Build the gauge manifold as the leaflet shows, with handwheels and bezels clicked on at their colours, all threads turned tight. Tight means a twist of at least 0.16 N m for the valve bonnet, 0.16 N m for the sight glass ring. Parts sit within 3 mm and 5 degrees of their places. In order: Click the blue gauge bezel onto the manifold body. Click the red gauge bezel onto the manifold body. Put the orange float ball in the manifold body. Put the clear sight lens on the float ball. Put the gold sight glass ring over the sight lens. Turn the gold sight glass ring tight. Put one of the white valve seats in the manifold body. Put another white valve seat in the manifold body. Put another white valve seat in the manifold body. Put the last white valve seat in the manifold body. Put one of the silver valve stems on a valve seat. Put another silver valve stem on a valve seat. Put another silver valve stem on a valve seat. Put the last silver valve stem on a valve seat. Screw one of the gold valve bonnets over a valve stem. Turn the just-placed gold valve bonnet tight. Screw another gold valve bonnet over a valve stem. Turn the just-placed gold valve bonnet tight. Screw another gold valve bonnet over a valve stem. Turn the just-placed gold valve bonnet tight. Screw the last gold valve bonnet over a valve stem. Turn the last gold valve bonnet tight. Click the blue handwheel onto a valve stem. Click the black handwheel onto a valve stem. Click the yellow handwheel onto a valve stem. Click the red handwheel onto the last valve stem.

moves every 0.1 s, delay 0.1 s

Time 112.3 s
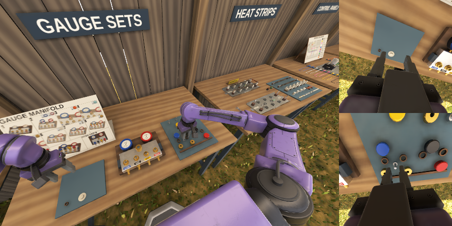C546 R523648344500600500590500544022e601587313 L391628287500600500583500556050e369562207

hold
hold
R500508500
R500515499
R500519499
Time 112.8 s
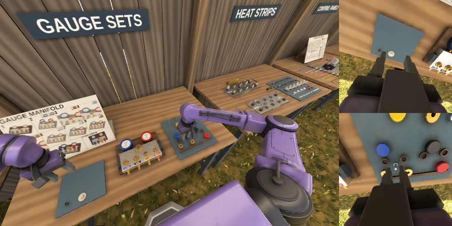C546 R523650344500600500590500544022e601587313 L391628287500600500583500556050e369562207

R500517499
R500512500
hold
R500502501
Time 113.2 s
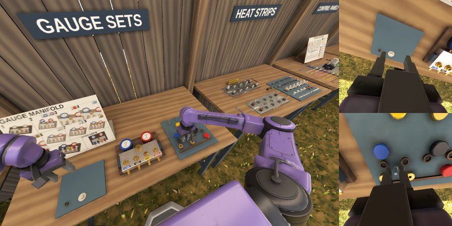C546 R523655344500600500590500544022e600589313 L391628287500600500583500556050e369562207

hold
hold
R500500500500500500478
hold
hold
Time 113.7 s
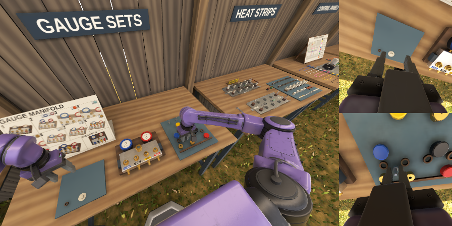C546 R523655344500600500590500544007e600589313 L391628287500600500583500556050e369562207

hold
R500493499
R500482499
R495467497
R486454493e492491508
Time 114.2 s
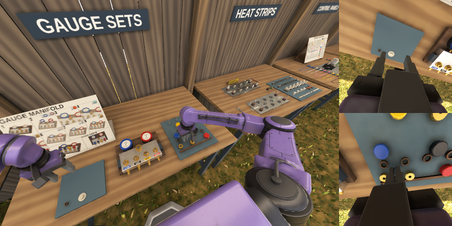C546 R523652344500600500590500544007e600587313 L391628287500600500583500556050e369562207

R473451487e483491515
R460456481e471495522
R449468476e460496527
R443479473e452498528
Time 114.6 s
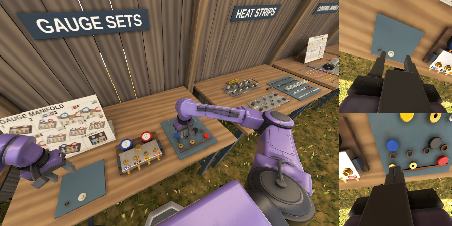C546 R513636339500600500590500544007e592584320 L391627287500600500583500556050e368562207

R441488472e447499526
R440494471e444498523
R439498471e441499519
R439500471e439500514
